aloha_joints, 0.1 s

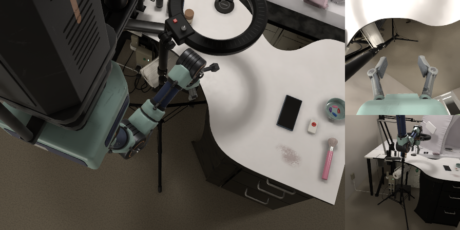R joints 21 10 107 2 -110 -154, 386 -137 991, 12 0 -99, -71 -70 -8, 75. Torso joints 499. Base. Camera -171 -225 2230, 33 7 -94, 37 -93 6
[0.360, 0.172, 1.865, 0.038, -1.927, -2.685, 0.79, 0.499, 0.000, 0.000, 0.000]

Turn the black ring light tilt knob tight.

[0.462, 0.162, 1.880, 0.271, -1.949, -2.466, 0.50, 0.499, 0.000, 0.000, 0.000]
